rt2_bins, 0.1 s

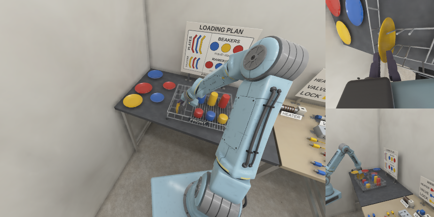R 565 4 133, 40 38 -83, -25 -83 -50, 14. Base. Camera 19 175 679, 67 -8 -73, -11 -99 0

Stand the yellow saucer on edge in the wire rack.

0 126 127 135 126 128 130 181 128 128 128
